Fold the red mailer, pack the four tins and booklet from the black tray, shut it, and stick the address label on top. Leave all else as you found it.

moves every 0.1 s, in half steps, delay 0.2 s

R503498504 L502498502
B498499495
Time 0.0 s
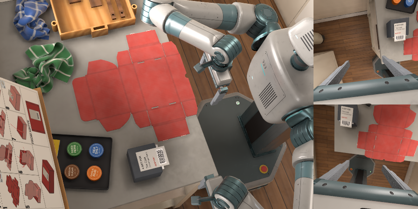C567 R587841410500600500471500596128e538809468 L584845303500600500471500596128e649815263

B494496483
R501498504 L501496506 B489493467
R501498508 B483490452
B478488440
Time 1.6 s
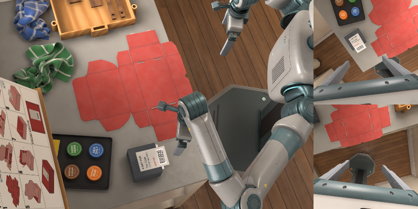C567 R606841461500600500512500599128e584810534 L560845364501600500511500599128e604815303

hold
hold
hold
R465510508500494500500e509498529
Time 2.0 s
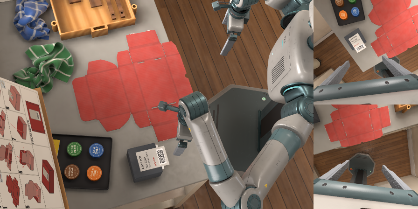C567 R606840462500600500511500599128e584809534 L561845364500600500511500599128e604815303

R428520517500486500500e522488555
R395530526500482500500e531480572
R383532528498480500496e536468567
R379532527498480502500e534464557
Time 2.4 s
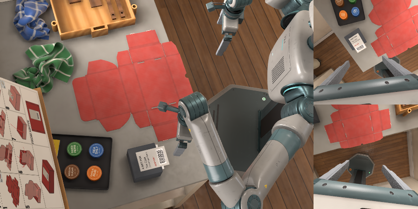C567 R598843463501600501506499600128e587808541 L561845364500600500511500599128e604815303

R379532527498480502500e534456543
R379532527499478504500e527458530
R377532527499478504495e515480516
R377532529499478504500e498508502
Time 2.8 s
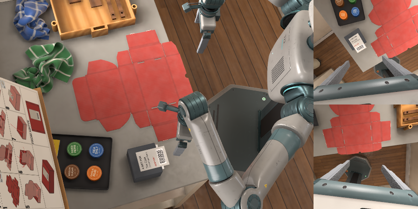C567 R578849467501600500495500600124e592801548 L561845364500600500511500599128e604815302

R377534527498480502500e486528492
R377534527500480502500
R379534527500480502496
R379534527501480504500
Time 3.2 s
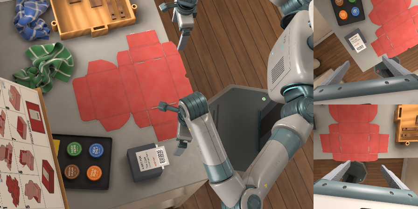C567 R558854472501600500483501599119e591803548 L561845364500600500511500599128e604815302

R385532526501480504500
R418522518
R455512512
R485502505500496502500
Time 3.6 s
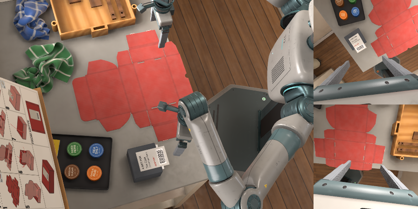C567 R540859476501600500473500596115e588809544 L561845364500600500511500599128e604815302

R498498502500498502497
hold
hold
hold
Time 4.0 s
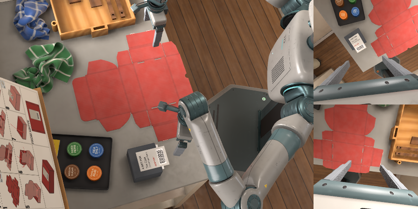C567 R538860476500600500471500596112e587809543 L561845364500600500511500599128e605815302

hold
hold
R505496503
hold
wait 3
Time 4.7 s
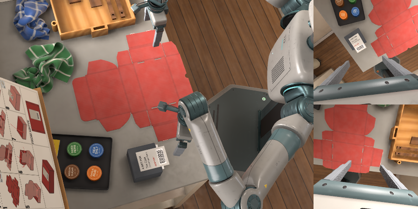C567 R538860476500600500471500596112e588809543 L561845364500600500511500599128e604815302

hold
L501498504
L497500509502502502500
L492502514503504506500
L487506518505508507500
L479508522506510509500e496502503
L475510529508512511500e496502503
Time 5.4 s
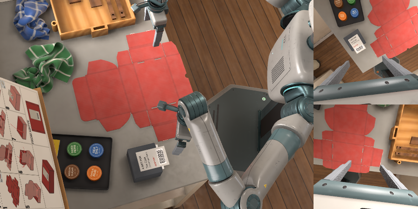C567 R538860476500600500471500596112e588809543 L559846366498600502513499599128e604816303

L469512534511514514500e502496500
L464514539511516516500
L459514544512520520500e498504500
L454516549514522522500e498504500
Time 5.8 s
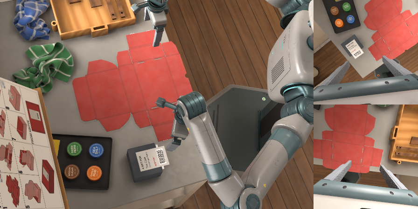C567 R538860476500600500471500596112e588809543 L553848371491599508522494597128e604815303

L448514554515526526500e500502500
L445512556515528528500e500502500
R502498502 L441510559514530532500e500500500
L438508564514532536500e498506500
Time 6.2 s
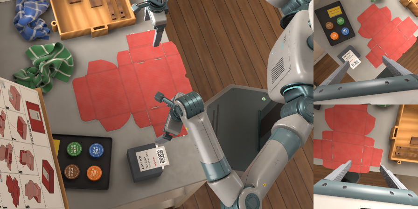C567 R538860476500600500471500596112e588809543 L546851378481597516535491593128e604816303

L437504568513536540500e498504500
L435500570512538545500e498506500
L433494572511540549500e498506500
L431486573509542553500e498506500
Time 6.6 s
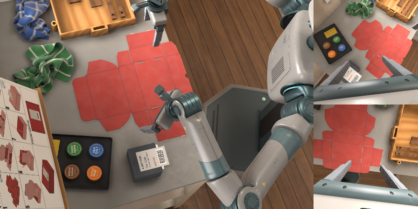C567 R538860476500600500471500596112e587809543 L536852389466590528553494584128e604816303

L430476575506544558500e498502500
L430466577503546564500e496500503
L433454581500548573500e495500505
L439440584498550580500e495498505
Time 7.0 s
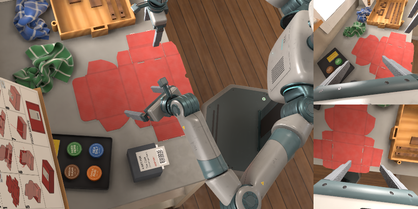C567 R538860476500600500471500596112e588809543 L524850400449576541572510569128e604816303

L448424588493552587500e491498508
L461412594488554593500e489498508
L483406598485556598500e486498513
L506406603483558598500e486492515
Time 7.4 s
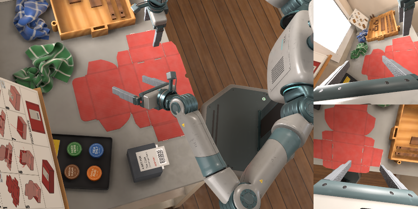C567 R538860476500600500471500596112e588809543 L514839414434551556575547547128e603815304

L531410606480558597500e484494515
L555418606478560595500e484494515
L580432608476562596500e484492515
L601446604474566596500
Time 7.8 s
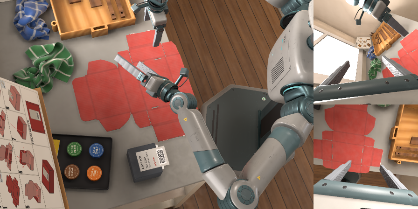C567 R538860476500600500471500596112e588809543 L516825430436522573549585518128e601813306

L621464601472568596500
L636480592468570597500
L646500582466572597500
L654518569466574597500e482482523
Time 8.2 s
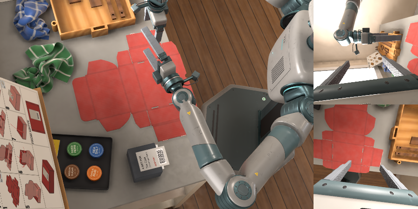C567 R538860476500600500471500596112e588809543 L533818446459506591500600493128e598812309

L654538555464576598500e480484524
L648556535464576598500
L639574517462578598500
L625588497462578596500
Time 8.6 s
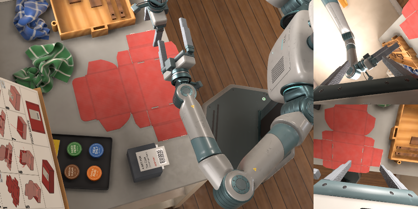C567 R538860476500600500471500596112e587809543 L557823456495512599443581487128e596808312

L606596480461578594500
L585600463461578592500
L562602447460578588500e481478532
L539600434460578584500e481478532
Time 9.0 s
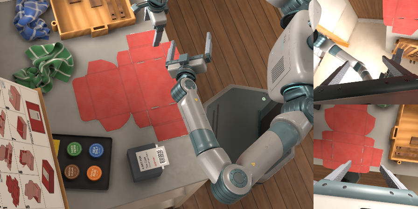C567 R538860476500600500471500596112e587809543 L576837454523537590408539507128e594805316

L517592424459576580500e481478534
L498582419458572576500e481478534
L481568416459568570500
L467554414460564564500
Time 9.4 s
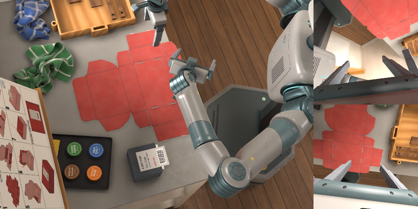C567 R538860476500600500471500596112e588809543 L580853442532568566410501543128e592801320

L457540416461562555500
L450528419460556550500e485476533
L446516424463550545500e487480531
L447506430464546539500e488482526
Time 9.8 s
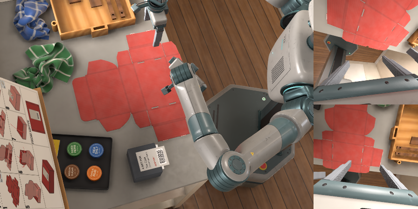C567 R538860476500600500471500596112e587809543 L574861428524589539433486573128e590797324

L450498436467540534500e490484524
L454492443469536530500e490484524
L457490451472530525500e492486522
L462488458475526521500e493486519
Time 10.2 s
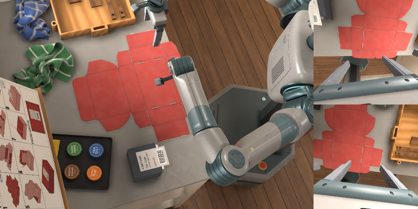C567 R538860476500600500471500596112e588809543 L565862417512598517455490589128e589795327

L470488465478520516500e494492513
L475488472482516513500
L482488479488512510500
L489492486491508508500
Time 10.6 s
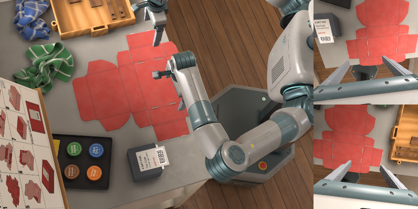C567 R538860476500600500471500596112e588809543 L559861410502600503469498595128e588793329

L495494493
hold
hold
hold
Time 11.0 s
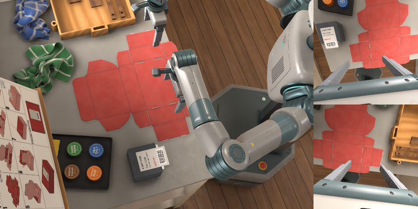C567 R538860476500600500471500596112e588809543 L558860409500600500471500596128e589792330

hold
hold
hold
L505496503
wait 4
R483534497498500500500 L483534495
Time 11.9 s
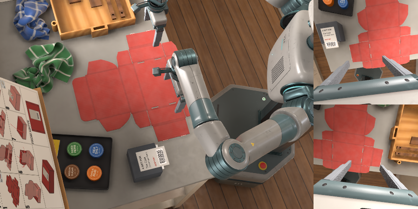C567 R538860476500600500471500596112e588809543 L558860409500600500471500596128e589792330

R464572492496500501497 L464570490502500500495
R447604487496500499500 L447602485504500501500
R438614484496500499500 L440614484504500501494
R440614484496500501500 L440616484504500501500e477568496
R443614486496500501496 L442614484504500501494e478564500
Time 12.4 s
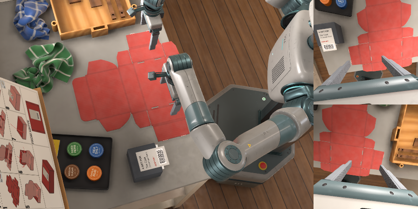C567 R531873475501600498471502596109e585817540 L551873407500600502471499596117e585801329

R443614488496500501500 L442612484505500503500
R443612488496500501497 L442612484505500503494
R447604487 L447604487
R457594487496500503500 L456594489503500504496
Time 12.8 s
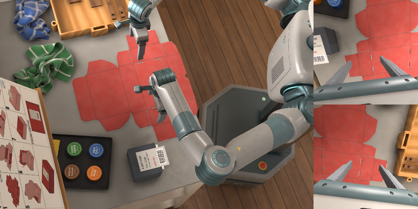C567 R521892472502600496471504596102e581828534 L541892405500600504471496596105e582811329

R472574493 L473572497503500504500
R487554496496500503500 L486554500
R496530499 L496530503
R502514498
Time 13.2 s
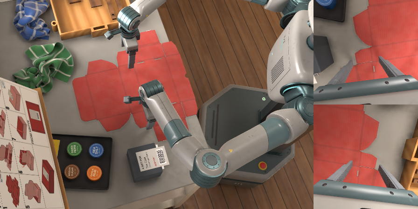C567 R515904471502600495471505596102e580836529 L535905403499600505471495596101e580819329

R502504500
L502500502
hold
hold
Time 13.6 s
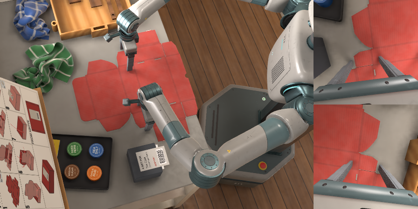C567 R515907470501600494471506596103e580837528 L535907403498600506471494596101e580820329

hold
R506500489500502500500 L498500513
R509500480502502500500 L496500521498500498500
R508500478509500503497 L494500521491500497500e475494545
R506498487515500505500 L497498517485500495500e471488556
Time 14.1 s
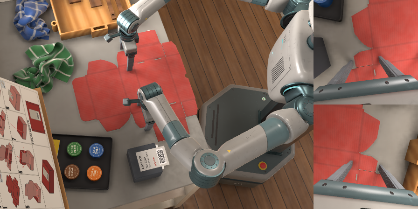C567 R515907470501600495472505596103e580837527 L535907404499600505471495596101e579820331

R505492493519500507500 L498492511479500494500e472484560
R507488491521500506500 L498488511479500494500e472480564
R508480488519500505500 L498480514481500495500e474482561
R508476488513500504500 L498476514485500496500
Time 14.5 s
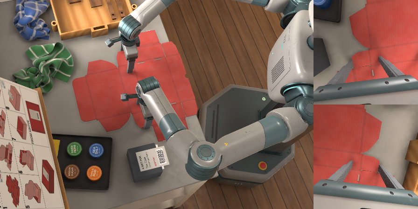C567 R515907468498600504472495596101e579835523 L534907405502600496471504596102e575817339

R502488502496500499500 L502488500502500502500
R497504519479500494500 L507504484519502507497
R497516519470500491500 L507516484530500511500
R500516510472500493500 L505518493530500509500
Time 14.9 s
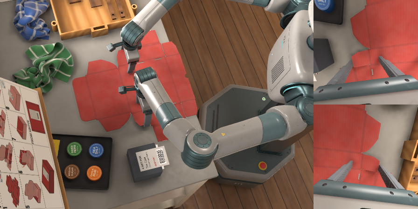C567 R515905468497600508472492596100e579833522 L534905405503600491471509595100e575816340

R505510493481500495500 L499508508
R507500484 L497498519
R509488484500500500500 L496486521500500500500
R507476484 L497476519496500499500
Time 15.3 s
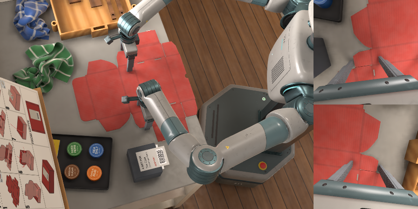C567 R515907469501600496472504596100e580837527 L534907404499600504471496596100e578819332

R510462478498498500500 L496460523500500502500
R511454472489498498500 L495452529511500504500
R514448463479498494500 L492446538524500508500
R517450456468500489500 L491448544532500511507
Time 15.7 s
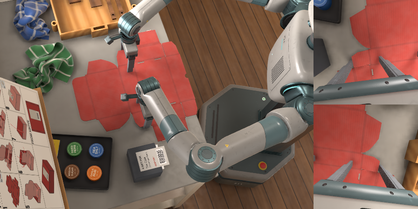C567 R516902467500600497472503596103e579834526 L533903406500600502471498596103e578817334

R516456453461500488508 L490454548541500511500
R518468452457498487490 L488464551543500513490e526518453
R516484453459498487500 L488478551542500511500e523526457
R517500448459498487475 L487496555541500511474e518534464
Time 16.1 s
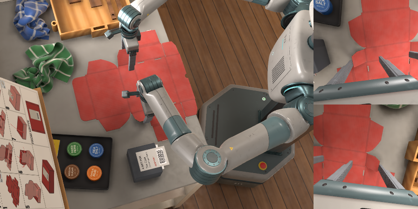C567 R517894463503599486472514595103e580832528 L532894410496599514472486595102e581816329

R516520451463500486500 L489518553538500510500e515542469
R516542455465500488484 L488542549534500508483e510554474
R515560457474500488500 L490560546529500505500e503556483
R512568465481502493491 L492570538519500503492
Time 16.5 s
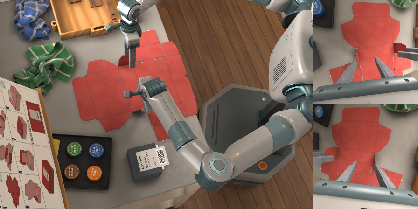C567 R519888457508595469472532591054e580835528 L531888416490595530473468591054e583818325

R512556461 L488558539
R517528467492500499497 L496528535507500505496
R519528479 L502526524
R510526488500500500500 L502526514500500502500
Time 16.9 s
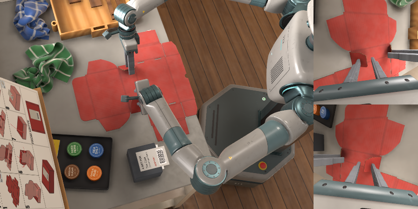C567 R520898451512591460475542587039e580843529 L528899423489591539474459587038e581824326

R503486493509500503500 L497486509493500497500
R504438497517500505503 L501438508485500495503
R515410516524500508500 L520410499476500492500
R532416541528500509513e500418514 L548416486470500493514e489452530
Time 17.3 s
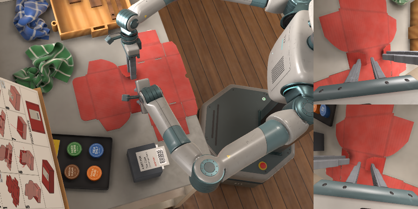C567 R521900448512591461474540588039e580842528 L528901425489592539474460588038e580824328

R547446575530500509500 L581446466470500491500e507438507
R558474602528500507518 L603472450472500493517e520446486
R557494620523500506500 L612494432474500492500e531456466
R549508630519500505513 L612508420479500494514e538478451
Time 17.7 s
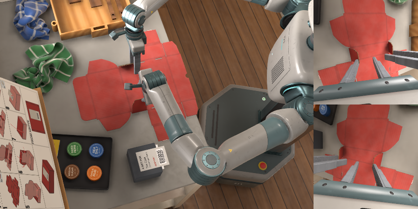C567 R526888455506597476473525593069e581830534 L536889422493597525472474593069e581813330

R533520634517500503500 L601520405481500493500
R519528635515500504507 L590528397485500495507
R509536632513500502500 L581538393487500494500
R505546623513500502506 L572548398487500494506
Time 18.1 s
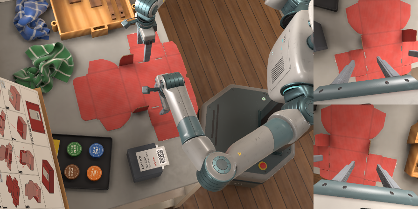C567 R533890475503599486472514595094e588829550 L552890409495599513472486595093e588811320

R502564591511500502500 L552564424e533532456
R502578557 L533578454491500495500e509534482
R500576524 L515576479
R501560508 L505560495498500498500
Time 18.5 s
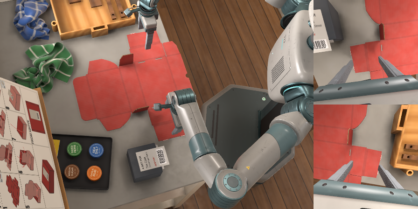C567 R534898493502600493472507596099e592833559 L563898394498600507471492595099e595816311

R502534502 L502534502
L502514502
R504504499
hold
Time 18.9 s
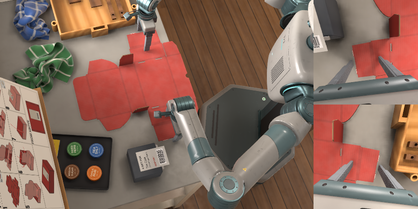C567 R533907495501600494472506596099e593837560 L564907392499600506471494596099e594819312

hold
R509502492500500500500 L502502512500500500500
R516500485502500500500 L502500522498502500500
R515500483509500503500 L500500524491502497500
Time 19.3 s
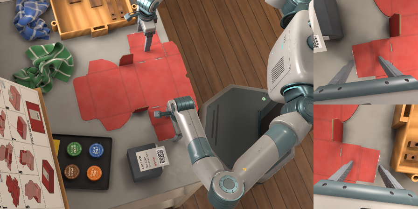C567 R533907495501600494472506596099e593837560 L564907392499600505471495596099e593819312

R510498488515502504500 L501498518485500495500
R505492493521502506500 L500492510481500493500
R507488491521500506500 L500488510479500494500
R506482489521500506500 L498482513479500494500
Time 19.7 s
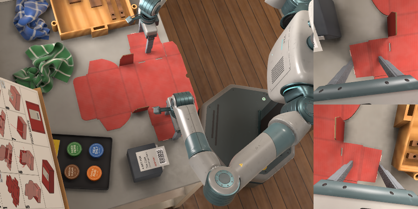C567 R535907494499600501472499596100e591835557 L564907395501600499472501596100e588817318

R507476484519500505500 L497476517481500495500
R509470480 L496470521487500496500
R507468481 L497470519496500501500
R500492502485500496500 L504490499515500505500e522504466
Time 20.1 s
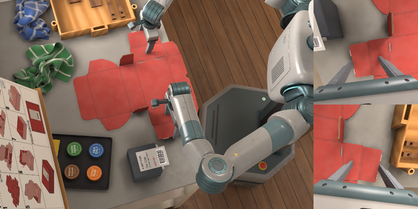C567 R535904493496599515473485595101e588831552 L563904396505599485472516595101e582813327

R494518523470500491500 L510518478532500511500e560528411
R495534527464500490500 L510532476536500510500
R498530514468500491500 L506530487532500509500
R503516495479500496500 L499516506521500506500
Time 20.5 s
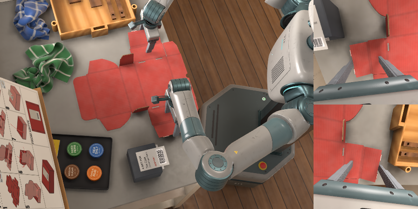C567 R535904494498600507472493596099e591834556 L564904394502600493472507596099e588815319

R505504485 L495504517
R507488483498500500500 L495488519500500500500
R507474483504500501500 L497474519496500499500
R508460478498500500500 L496458521500500500500
